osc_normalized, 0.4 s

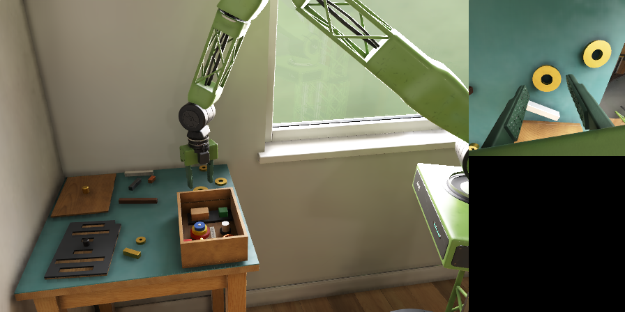R 829 -95 35, 0 0 -100, -75 -66 0, 60. Base. Camera 494 939 681, 19 -87 -45, -98 -21 0

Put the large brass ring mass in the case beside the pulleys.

[0.000, -0.004, -0.152, 0.000, 0.000, 0.000, -0.16, 0.000, 0.000, 0.000]
